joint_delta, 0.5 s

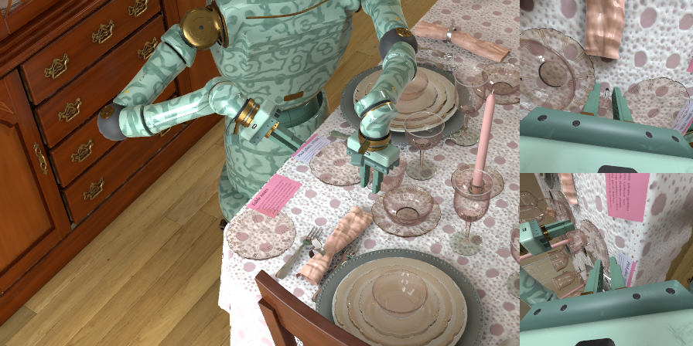R joints 62 61 -40 143 77 -65 129, 520 -127 52, 53 64 -56, -35 -43 -83, 13. L joints 114 -9 -73 33 117 -118 18, 707 -17 43, 4 -7 -100, -89 -46 0, 22. Torso joints 88. Camera 1952 -614 1400, -70 19 -69, 34 94 -8

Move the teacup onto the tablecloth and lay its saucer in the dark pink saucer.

L498501499504498502501479
